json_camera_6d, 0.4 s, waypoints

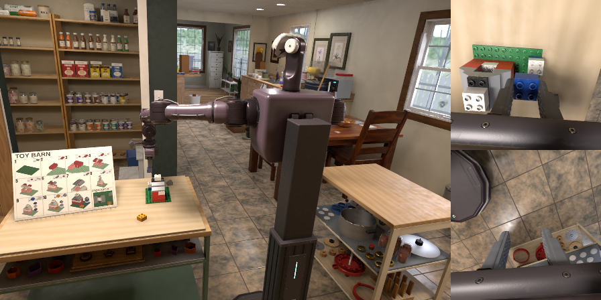R 308 79 1833, -5 94 33, 2 -33 94, 44. L -396 97 1577, -5 94 33, -24 -33 91, 30. Base. Camera 789, 5 -94 -33
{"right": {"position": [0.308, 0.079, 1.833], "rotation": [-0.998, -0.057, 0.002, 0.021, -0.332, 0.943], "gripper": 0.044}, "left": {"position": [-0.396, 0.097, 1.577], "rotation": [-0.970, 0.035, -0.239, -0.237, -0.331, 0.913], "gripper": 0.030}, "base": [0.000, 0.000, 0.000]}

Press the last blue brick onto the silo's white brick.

{"right": {"position": [0.308, 0.079, 1.833], "rotation": [-0.998, -0.057, 0.002, 0.021, -0.331, 0.943], "gripper": 0.043}, "left": {"position": [-0.402, 0.149, 1.615], "rotation": [-0.966, 0.036, -0.256, -0.253, -0.336, 0.907], "gripper": 0.000}, "base": [0.000, 0.000, 0.000]}
